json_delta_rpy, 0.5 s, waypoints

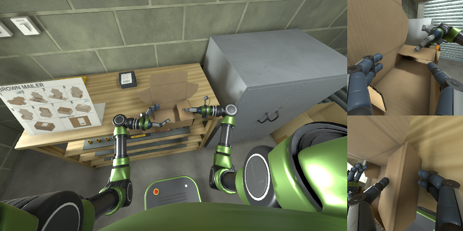R 537 -190 58, 56 60 -57, 25 -78 -58, 62, tips 0 -43 145, 12 36 147, -12 36 146. L 517 -15 90, 42 -91 -5, -91 -42 -7, 95, tips 0 57 146, 12 -55 147, -12 -56 147. Base. Head -10 57. Camera 99 -12 694, 54 -9 -84, -17 -99 0

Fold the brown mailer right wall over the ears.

{"right": {"position": {"x": 6.6, "y": 1.8, "z": -9.5}, "rotation": {"roll": -12.6, "pitch": 2.4, "yaw": 4.6}, "grip": 0.42, "thumb": {"thumb_x": 0.0, "thumb_y": -0.1, "thumb_z": -0.2}, "index": {"index_x": 0.0, "index_y": -9.1, "index_z": 0.1}, "middle": {"middle_x": 0.0, "middle_y": -9.2, "middle_z": 0.1}}, "left": {"position": {"x": 1.0, "y": -0.7, "z": -6.6}, "rotation": {"roll": -1.1, "pitch": -1.3, "yaw": 0.1}, "grip": 0.76, "thumb": {"thumb_x": 0.0, "thumb_y": -0.3, "thumb_z": -0.9}, "index": {"index_x": 0.0, "index_y": -0.6, "index_z": -0.3}, "middle": {"middle_x": 0.0, "middle_y": 0.7, "middle_z": 0.1}}, "base": {"forward": 0.0, "left": 0.1, "turn_left": 0.0}}
